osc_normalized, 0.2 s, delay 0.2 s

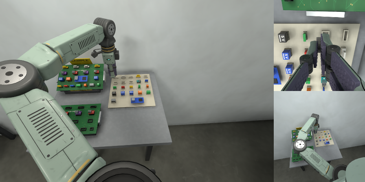R 798 -36 96, 2 0 -100, 98 -21 2, 4. Base. Camera 234 -21 528, 67 -18 -72, -26 -96 0

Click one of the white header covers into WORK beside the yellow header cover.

[-0.244, 0.236, 0.001, 0.000, 0.000, 0.000, 1.00, 0.000, 0.000, 0.000]
